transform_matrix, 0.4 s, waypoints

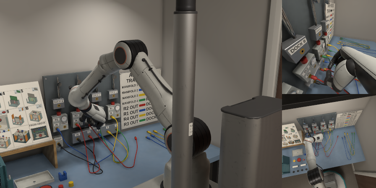R 811 -51 138, 54 5 -84, -7 -99 -10, 0, tips 24 52 154, 26 78 157, 9 64 89, -15 62 79, -32 60 72. Base. Camera -507 652 689, 75 -61 -25, -63 -77 -1
matrix: 0.841 -0.066 0.537 0.811 -0.112 -0.992 0.053 -0.051 0.529 -0.105 -0.842 0.138; gripper: 0.000; thumb: 0.024 0.052 0.154; index: 0.026 0.078 0.157; middle: 0.009 0.064 0.089; ring: -0.015 0.062 0.079; little: -0.032 0.060 0.072
base: 0.000 0.000 0.000

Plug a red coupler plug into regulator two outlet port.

matrix: 0.839 -0.060 0.541 0.827 -0.109 -0.992 0.058 -0.051 0.534 -0.108 -0.839 0.134; thumb: 0.026 0.062 0.150; index: 0.028 0.069 0.151; little: -0.030 0.059 0.072
